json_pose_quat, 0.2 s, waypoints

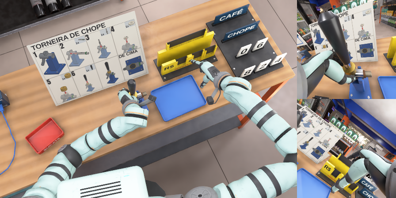R 529 -294 1080, 26 32 -91, 88 32 36, 61, tips 13 -10 103, 13 89 104, 6 37 63. L 487 -48 986, 35 -29 -89, -65 -76 -1, 32, tips 12 -16 104, 18 -62 105, 3 -59 105. Base. Camera 18 -85 2197, 35 -2 -94, -5 -100 0
{"right": {"position": [0.529, -0.294, 1.080], "rotation": [0.019, 0.544, 0.813, 0.207], "gripper": 0.061, "thumb": [0.013, -0.010, 0.103], "index": [0.013, 0.089, 0.104], "middle": [0.006, 0.037, 0.063]}, "left": {"position": [0.487, -0.048, 0.986], "rotation": [0.077, 0.911, -0.338, 0.222], "gripper": 0.032, "thumb": [0.012, -0.016, 0.104], "index": [0.018, -0.062, 0.105], "middle": [0.003, -0.059, 0.105]}, "base": [0.000, 0.000, 0.000]}

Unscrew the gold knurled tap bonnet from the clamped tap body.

{"right": {"position": [0.529, -0.293, 1.080], "rotation": [0.020, 0.544, 0.813, 0.207], "index": [0.014, 0.089, 0.104], "middle": [0.006, 0.037, 0.062]}, "left": {"position": [0.489, -0.046, 0.987], "rotation": [0.124, 0.826, -0.512, 0.203], "gripper": 0.040, "thumb": [0.013, -0.012, 0.104], "index": [0.018, -0.065, 0.105], "middle": [0.003, -0.065, 0.105]}}
